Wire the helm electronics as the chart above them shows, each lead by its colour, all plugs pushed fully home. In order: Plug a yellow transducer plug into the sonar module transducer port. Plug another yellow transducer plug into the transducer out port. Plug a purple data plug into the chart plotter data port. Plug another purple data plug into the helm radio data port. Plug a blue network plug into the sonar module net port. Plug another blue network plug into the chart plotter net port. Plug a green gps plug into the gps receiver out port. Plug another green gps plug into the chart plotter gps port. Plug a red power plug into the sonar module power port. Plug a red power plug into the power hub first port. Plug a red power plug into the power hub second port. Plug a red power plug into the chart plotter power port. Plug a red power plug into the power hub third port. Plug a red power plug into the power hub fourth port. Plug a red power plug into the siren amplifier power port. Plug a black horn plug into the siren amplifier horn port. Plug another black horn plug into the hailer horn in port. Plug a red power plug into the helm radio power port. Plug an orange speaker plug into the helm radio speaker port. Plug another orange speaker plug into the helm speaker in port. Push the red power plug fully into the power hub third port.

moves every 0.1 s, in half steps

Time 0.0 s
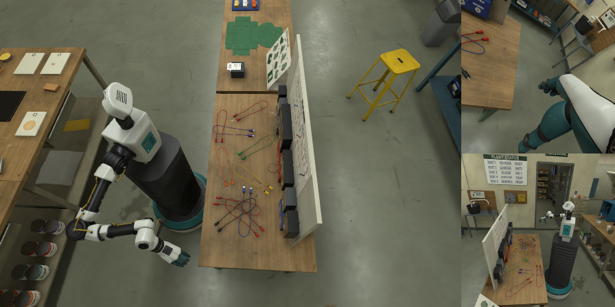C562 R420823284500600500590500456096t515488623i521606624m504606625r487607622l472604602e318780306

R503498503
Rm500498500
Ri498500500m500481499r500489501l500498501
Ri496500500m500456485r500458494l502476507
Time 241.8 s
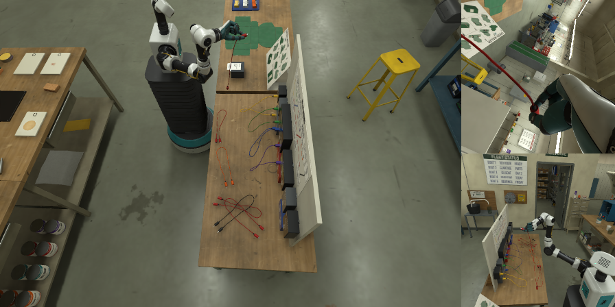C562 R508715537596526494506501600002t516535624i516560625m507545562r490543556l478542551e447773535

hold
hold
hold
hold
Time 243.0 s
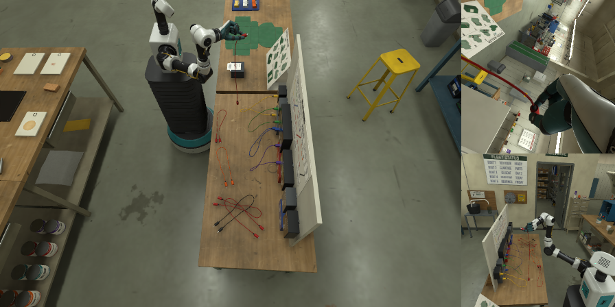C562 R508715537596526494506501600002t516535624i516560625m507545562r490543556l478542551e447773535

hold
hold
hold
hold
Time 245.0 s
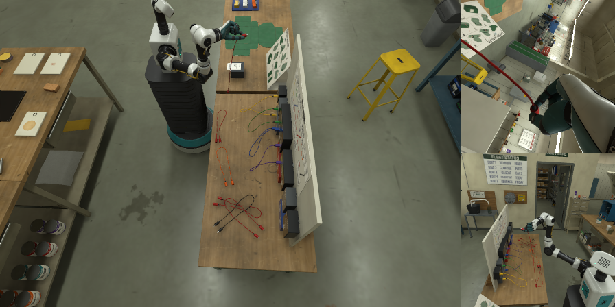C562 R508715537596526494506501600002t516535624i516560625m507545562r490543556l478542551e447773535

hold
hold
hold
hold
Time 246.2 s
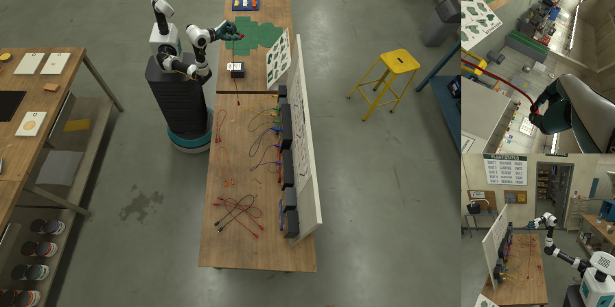C562 R503712533596523486516497599002t516535624i516560625m507545562r490543556l478542551e445774533

R484488493502508496500
R484488493502508496500
R484488490505508496500
R484488493505510496500
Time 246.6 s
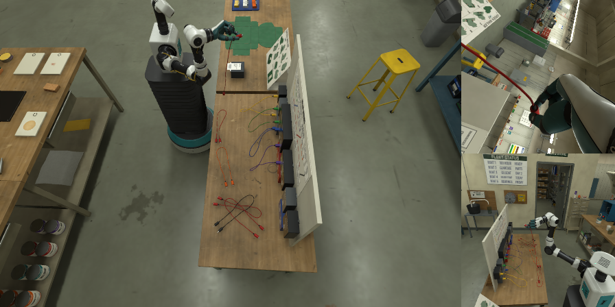C562 R501710531596521481520495598002t516535624i516560625m507545562r490543556l478542551e444774532

R484488493503510497500t503532485
R484488493502508496500
R482488491502508496500
R484490493502508496500
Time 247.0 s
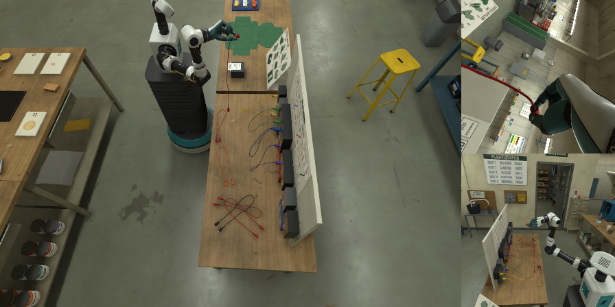C562 R498709528595519475527492596002t515535624i516560625m507545562r490543556l478542551e443775530

R486490496503506497500
R492492499503504497500
hold
R497496503
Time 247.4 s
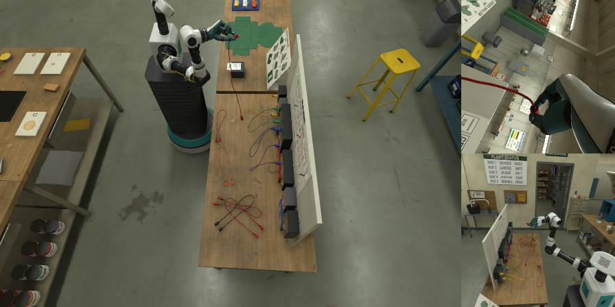C562 R497708527595518473529490595002t515535624i516560625m507545562r490543556l478542551e443775530

R497496503
hold
hold
hold
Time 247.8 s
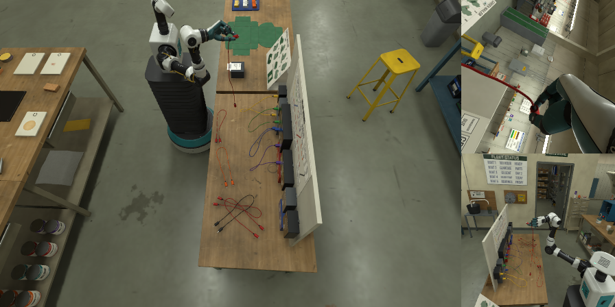C562 R497708527595518473529490595002t515535624i516560625m507545562r490543556l478542551e443775529

B500498501
B499494503
B498489504
B497484506
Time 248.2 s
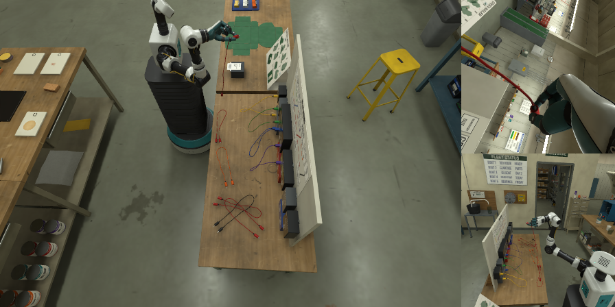C562 R497708527595518474528490595002t515535624i516560625m507545562r490543556l478542551e443775528

B497480508
B496476509
B496472510
B495468512
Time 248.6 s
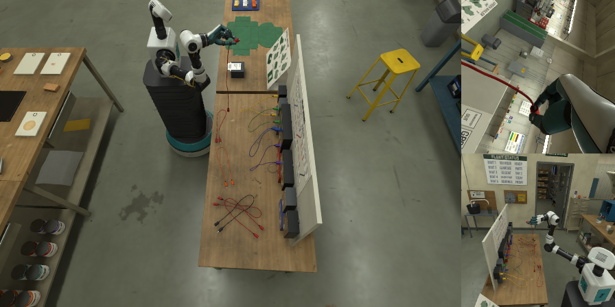C562 R497708519595518476526490596002t515535624i516560625m507545562r490543556l478542551e443775520

B495464514
B494461515
B494458517
B493456518
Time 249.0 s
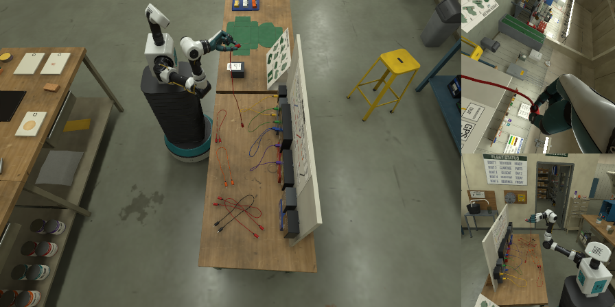C562 R499708508596518481521490597002t515535624i516560625m507545562r490543556l478542551e445775507

B493453518
B493451519
B493449520
B492447521
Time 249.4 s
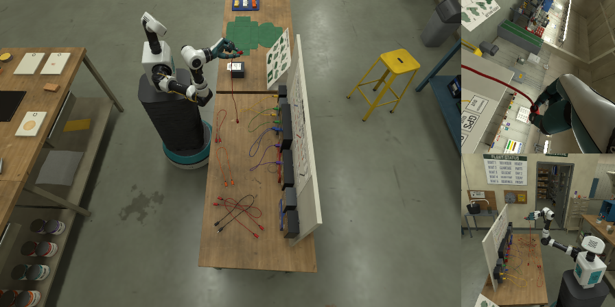C562 R502708495597518486516490598002t515535624i516560625m507545562r490543556l478542551e447775492

B492446521
B492446521
B492447520
B492447520
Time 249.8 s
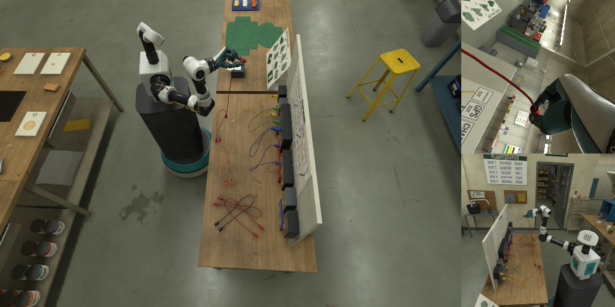C562 R505708480598518492510490599002t515535624i516560625m507545562r490543556l478542551e451775475

B493447520
B493447521
B493450520
B493451519
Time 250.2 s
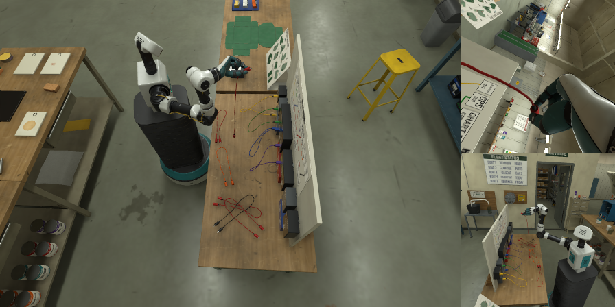C562 R510708467598518497505489599002t515535624i516560625m507545562r490543556l478542551e456775458

B493453518
B493455517
B493458516
B494461515
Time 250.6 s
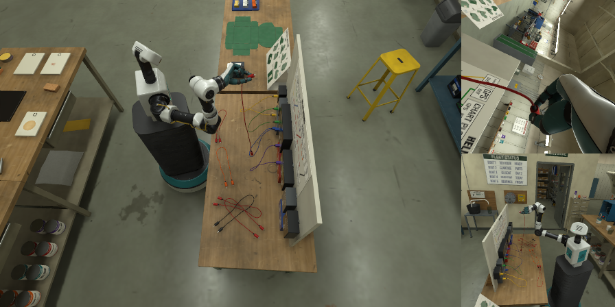C562 R513708457598518502500490599002t515535624i516560625m507545562r490543556l478542551e461775444

B495465514
B496469513
B496472511
B496476509
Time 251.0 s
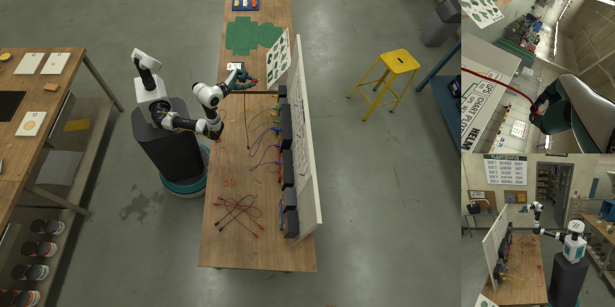C562 R517708448598518506496490599002t515535624i516560625m507545562r490543556l478542551e465775434

B497481507
B497485506
B498489504
B499493503
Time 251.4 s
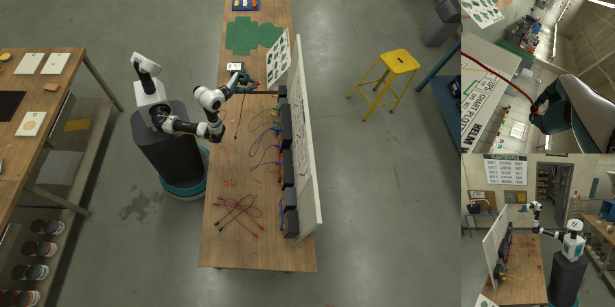C562 R518708445598518507495490599002t515535624i516560625m507545562r490543556l478542551e467775429

hold
hold
hold
hold
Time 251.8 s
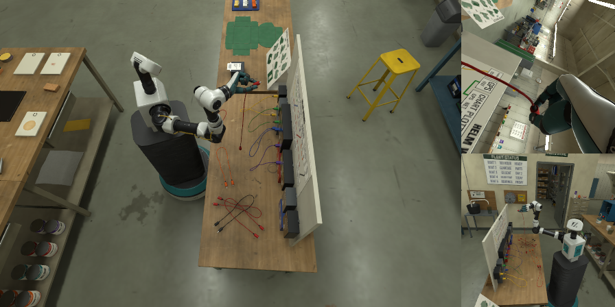C562 R518708445598518507495490599002t515535624i516560625m507545562r490543556l478542551e467775429

hold
hold
hold
hold
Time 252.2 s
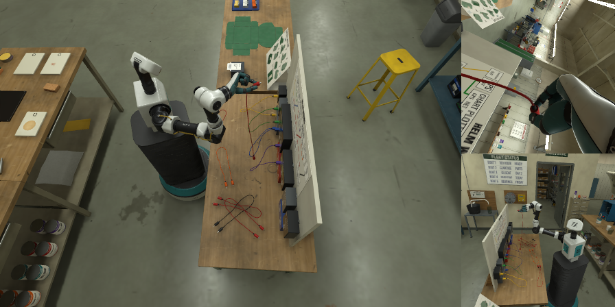C562 R518708445598518507495490599002t515535624i516560625m507545562r490543556l478542551e467775428

hold
hold
hold
hold
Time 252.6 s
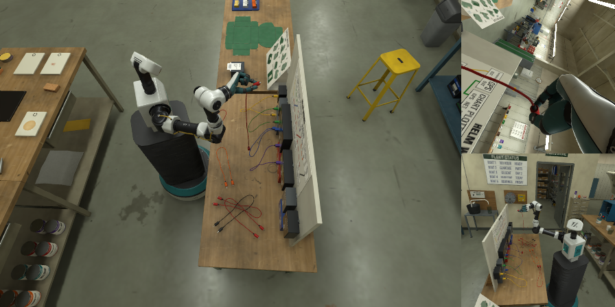C562 R518708445598518507495490599002t515535624i516560625m507545562r490543556l478542551e467775428

hold
hold
hold
hold
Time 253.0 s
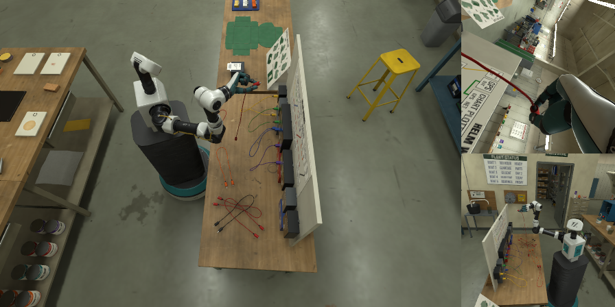C562 R518708445598518507495490599002t515535624i516560625m507545562r490543556l478542551e467775428

hold
hold
hold
hold
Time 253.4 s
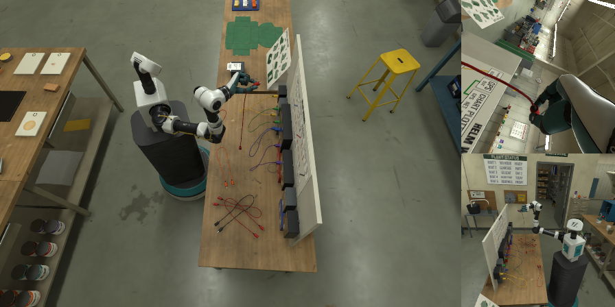C562 R518708445598518507495490599002t515535624i516560625m507545562r490543556l478542551e467775428

hold
hold
hold
hold
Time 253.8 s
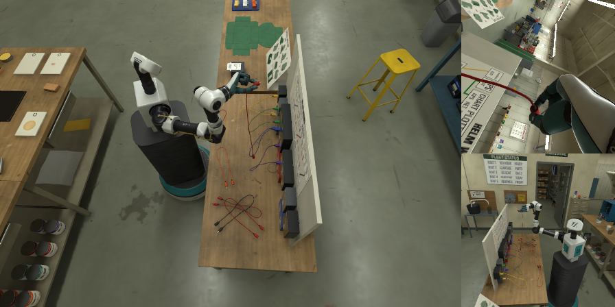C562 R518708445598518507495490599002t515535624i516560625m507545562r490543556l478542551e467775428

hold
hold
hold
hold
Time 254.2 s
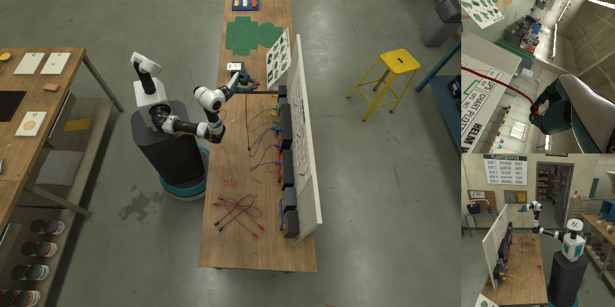C562 R518708445598518507495490599002t515535624i516560625m507545562r490543556l478542551e467775428

hold
R497496497498502501500
R500496490
R502494486497504503500
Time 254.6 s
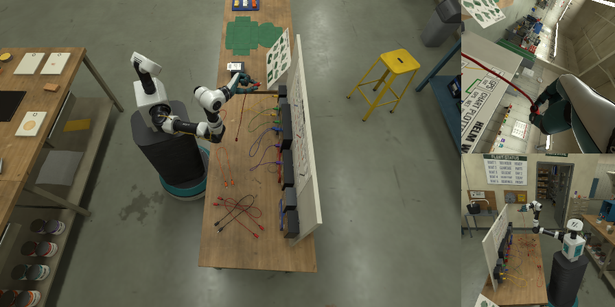C562 R519708443598519506496490599002t515535624i516560625m507545562r490543556l478542551e467775428

R500494484495504504500
R502494486494504502500
R502496486496504501500
R503496485497504503500
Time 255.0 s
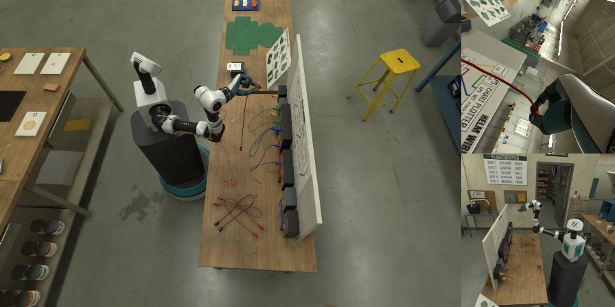C562 R520708440598520503498493600002t515535624i516560625m507545562r490543556l478542551e467772429

R502494483495504504500
R502494483495504504500
R500494484495506504500
R500496484
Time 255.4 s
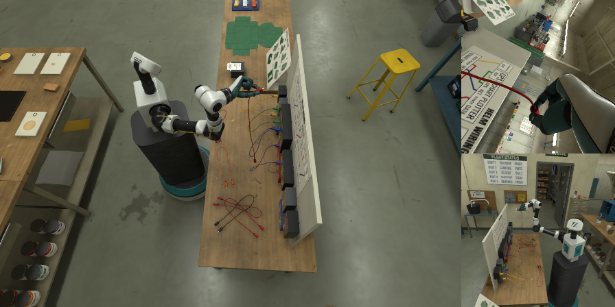C562 R521708436597523499502496600002t515535624i516560625m507545562r490543556l478542551e466769429

R502496486497504503500
R502496483494504502500
R500496484494504502500
R500512487497504503500
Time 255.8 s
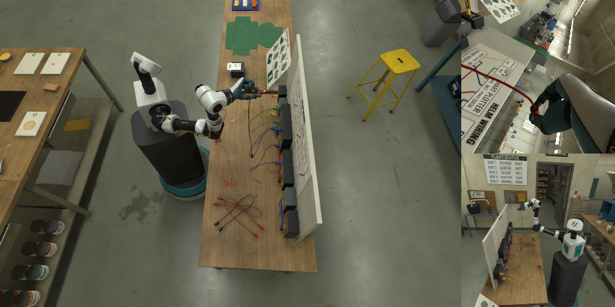C562 R522708432597525496504499600002t515535624i516560625m507545562r490543556l478542551e466767430

R500534490498504501500
R501570492
R501596494
R499606498
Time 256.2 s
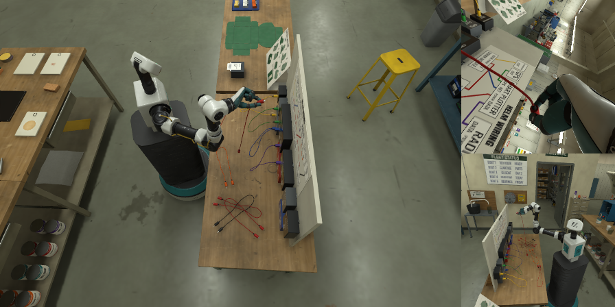C562 R523723430597525494506500600002t515535624i516560625m507545562r490543556l478542551e464781419

R495596504
R494566505
R495540507
R497518505
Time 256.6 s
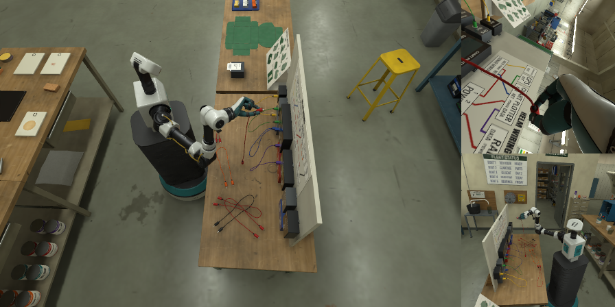C562 R522736430597525494506500600002t515535624i516560625m507545562r490543556l478542551e452795403

R498514504
R498512504
R498512501
R497510503
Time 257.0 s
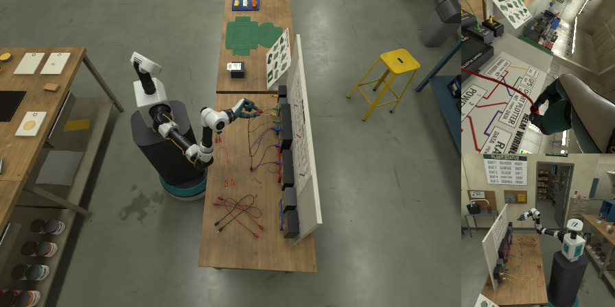C562 R523740431597525494506500600002t515535624i516560625m507545562r490543556l478542551e448796398

R497510503
R497510503
R497510503
R497506503
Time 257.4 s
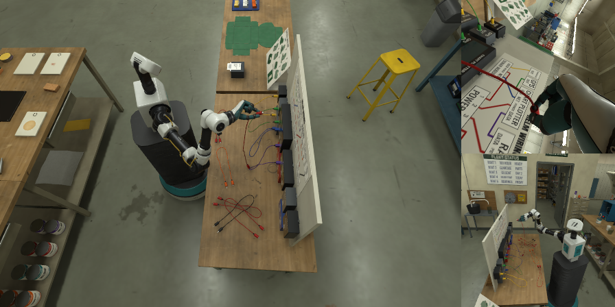C562 R522742431597525494506500600002t515535624i516560625m507545562r490543556l478542551e443797394

R498502501
Rt503531485i507466481
hold
R498496504
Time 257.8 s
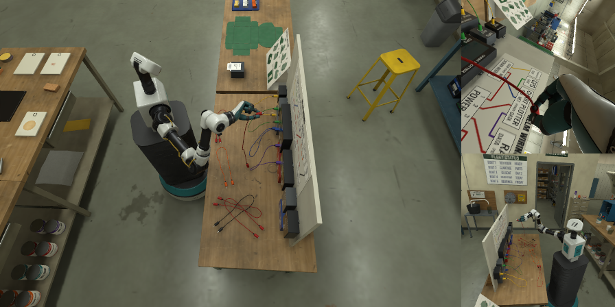C562 R522743430597525495506500600002t515535624i516560625m507545562r490543556l478542551e441797392

R498496504498500501500
hold
hold
hold
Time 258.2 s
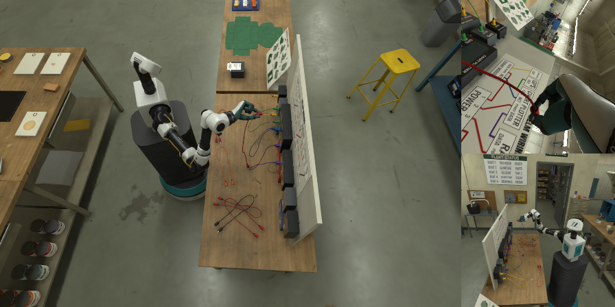C562 R522743431596526494506500600002t515535624i516560625m507545562r490543556l478542551e442797393

hold
hold
hold
hold
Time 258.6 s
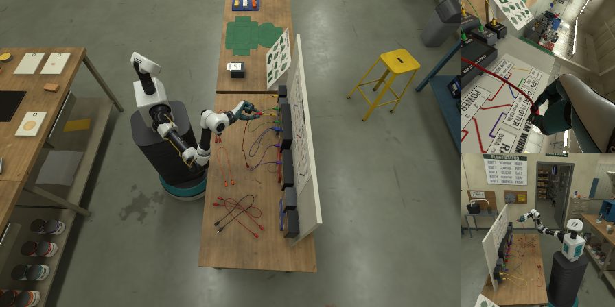C562 R522743431596526494506500600002t515535624i516560625m507545562r490543556l478542551e442797393

R476506534498496504500
R454516570498492510500
R436526600496488514500
R432530611497486515500t505531485
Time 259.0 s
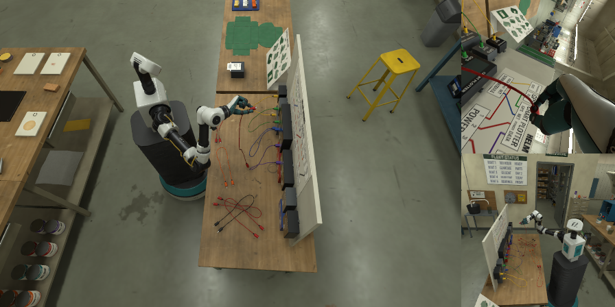C562 R513748444595532499500502600002t515535624i516560625m507545562r490543556l478542551e444798395

R434538612497486515500
R440546610498486514500
R450558610500484513500
R461566608503482513500
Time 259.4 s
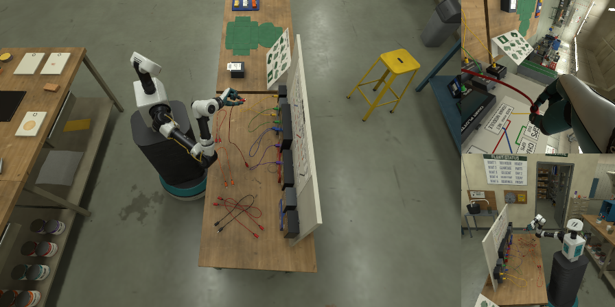C562 R502759466591540509489502599002t515535624i516560625m507545562r490543556l478542551e453806406

R474576605504482515500
R486584604507482515500
R496590598507482515500
R504596594508484517500
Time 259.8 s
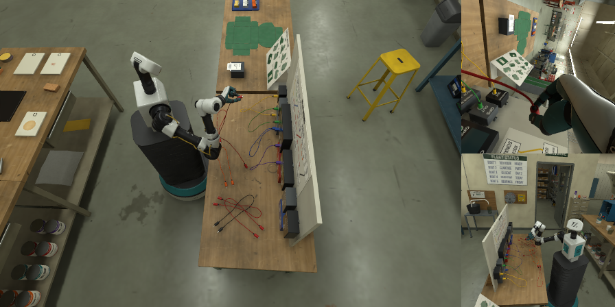C562 R500777487585549522477496597002t515535624i516560625m507545562r490543556l478542551e458824429

R512598588510486515500
R519602585510488515500
R528602577508492514500
R538604572508494514500
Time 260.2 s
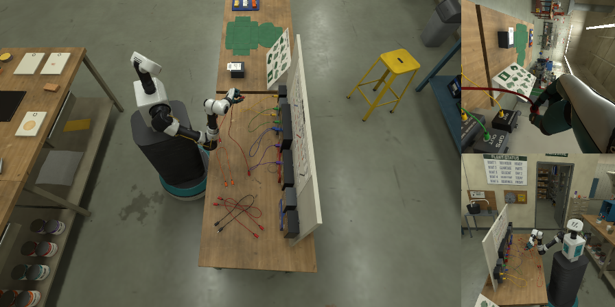C562 R504795501578555531471488595002t515535624i516560625m507545562r490543556l478542551e451843455

R547606565506498513500
R555606559502502512500
R561606551499506508500
R566608544498510507500
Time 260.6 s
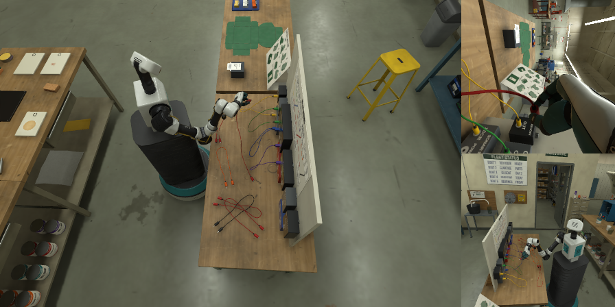C562 R516820514573561531473483595002t515535624i516560625m507545562r490543556l478542551e440851471

R571606531495514507500
R574608522491516505500
R576606511490518503500
R575608504487520500500
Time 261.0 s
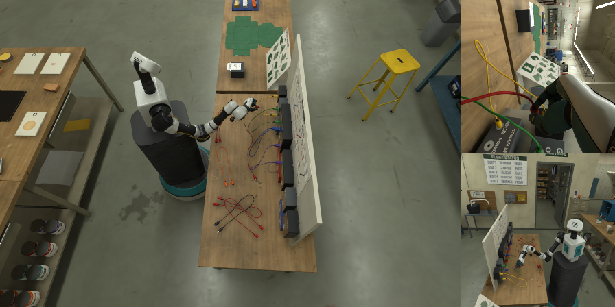C562 R531843518573566520484488598002t515535624i516560625m507545562r490543556l478542551e436853476

R573608495485524497500
R568604489483526495500
R552582489485524494500t504534483i506467483
R537556491488518494500
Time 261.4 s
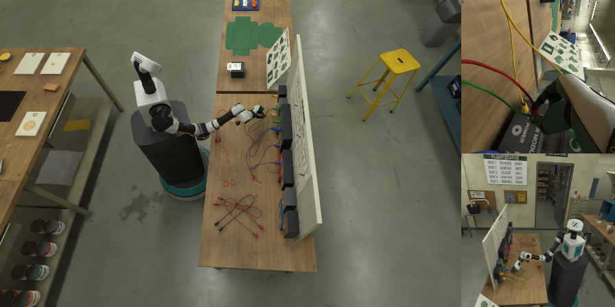C562 R543862516575566503498497600002t515535624i516560625m507545562r490543556l478542551e435852479

R519524495493510495500
R507504497
hold
hold
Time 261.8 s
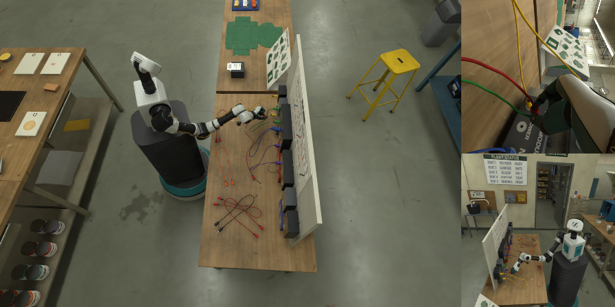C562 R545866515576565498502500600002t514535624i516560625m507545562r490543556l478542551e435852480

hold
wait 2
R500496500
R500496500500502500500
hold
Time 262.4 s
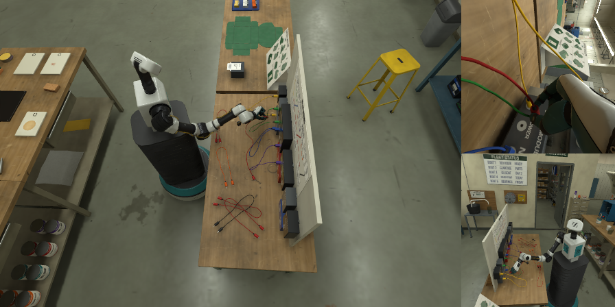C562 R546866515576565498503500600002t514535624i516560625m507545562r490543556l478542551e435852480

hold
R512514496
R527532489
R540542486
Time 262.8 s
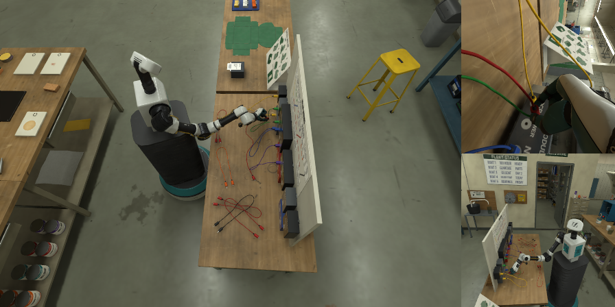C562 R548869514576565498503500600002t514535623i516560625m507545562r490543556l478542551e437851479

R540540489
R531526493
R519514498
R508502501
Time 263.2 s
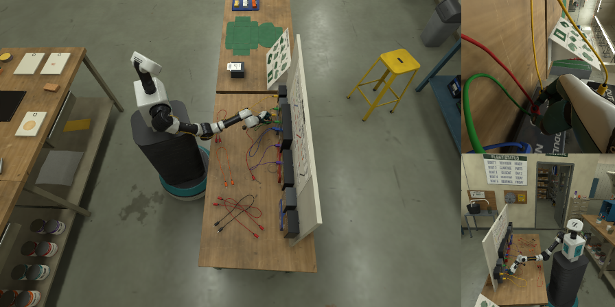C562 R556876512576565498503500600002t512536623i516560625m507545562r490543556l478542551e442848477

hold
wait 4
R497498503
hold
hold
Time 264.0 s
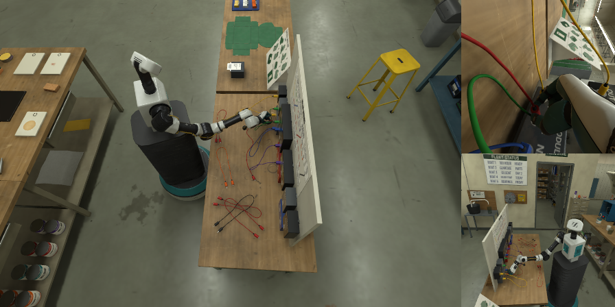C562 R556876512576565498503500600002t512536623i516560625m507545562r490543556l478542551e442847477

R501496502500506503500
R504498502500514503500
R507496502500516503500
R503498503500512503500
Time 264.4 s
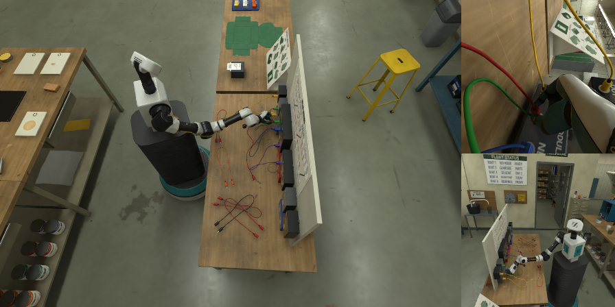C562 R557876512575566492511500599002t512536623i517560625m507545562r490543556l478542551e442847479

hold
R498498501
R498496501500502500500
hold
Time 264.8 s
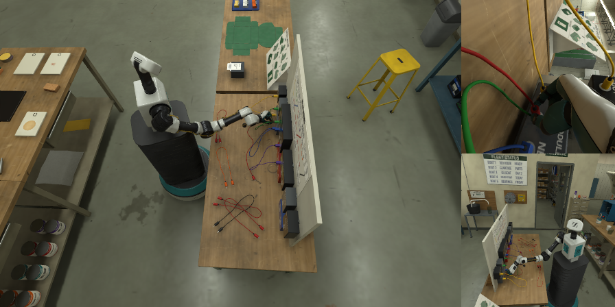C562 R557876512574567490513500599002t512536623i517560625m507545562r490543556l478542551e443846479

hold
hold
R500498500499500498500
R502498499499502496500
R504498499498502494500
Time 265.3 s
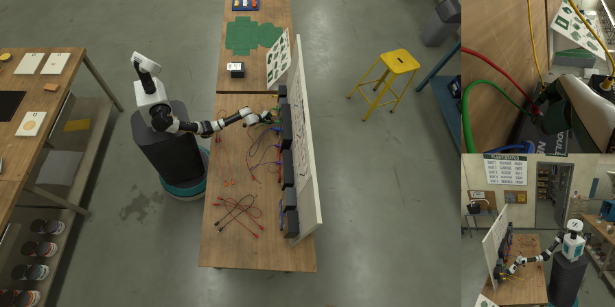C562 R558876512575565489514500599002t512536623i517560625m507545562r490543556l478542551e443846480

R506498501
R506496501
R506496501
R506496501
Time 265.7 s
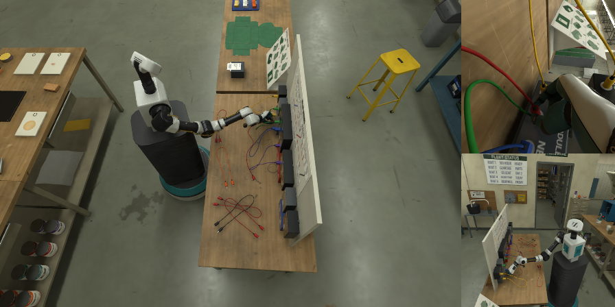C562 R559876512575565489514501599002t512536623i517560625m507545562r490543556l478542551e443845480

R506496501
R507496499
R510496500
R510496500
